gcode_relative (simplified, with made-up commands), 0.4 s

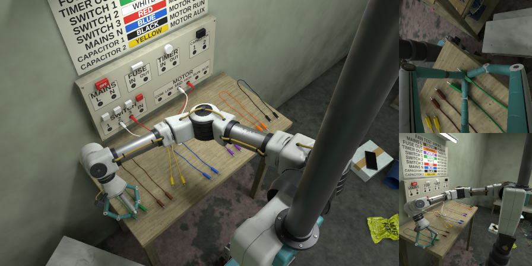R 426 193 -10, -51 -3 -86, 86 5 -51, 8, tips 0 -8 165, 11 5 167, -11 5 168. Base. Camera -17 295 1036, 44 -41 -80, -66 -75 1

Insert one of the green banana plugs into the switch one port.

G91 G1 X0.1 Y0.0 Z20.3 A0.0 B0.0 C0.0 S0.0
M100 (thumb) 0.0 2.0 -0.9
M100 (index) -2.3 -0.9 -1.1
M100 (middle) 4.1 -2.0 -2.3
